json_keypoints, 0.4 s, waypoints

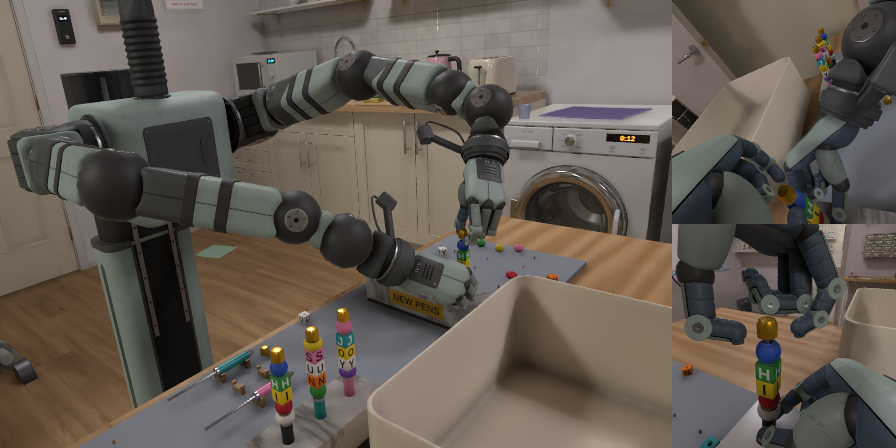R 663 93 67, -6 74 -67, 100 8 0, 2, tips 12 28 105, 14 48 106, 5 37 56, -8 35 50. L 662 95 141, -20 -18 -96, -67 74 0, 16, tips 14 -19 90, 14 -59 91, 5 -36 62, -8 -34 55. Base. Camera 1002 -510 410, -66 68 -32, 74 67 -8
{"right": {"points": [670.1, 4.1, 147.0, 652.1, 92.4, 67.0, 674.5, 94.2, 67.0], "thumb": [12.1, 27.6, 104.6], "index": [13.6, 48.3, 105.6], "middle": [5.2, 37.2, 56.2], "ring": [-8.5, 34.9, 50.1]}, "left": {"points": [686.1, 115.7, 256.7, 650.3, 108.1, 141.0, 674.4, 81.3, 140.9], "thumb": [13.7, -19.2, 90.2], "index": [14.0, -59.4, 91.3], "middle": [5.2, -36.4, 61.9], "ring": [-8.1, -33.9, 54.7]}, "base": [0.0, 0.0, 0.000]}

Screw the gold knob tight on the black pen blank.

{"right": {"points": [670.1, 4.2, 146.9, 653.3, 92.6, 66.9, 673.2, 94.2, 67.0], "thumb": [12.5, 32.9, 102.9], "index": [14.2, 43.9, 104.3], "middle": [5.7, 36.6, 55.8], "ring": [-8.4, 34.9, 49.8]}, "left": {"points": [681.9, 120.5, 259.5, 648.1, 105.8, 143.9, 677.2, 84.4, 143.8], "thumb": [13.6, -18.7, 90.1], "index": [14.2, -59.0, 91.2], "middle": [5.2, -36.4, 61.6], "ring": [-8.1, -33.9, 55.6]}, "base": [0.0, 0.1, 0.000]}
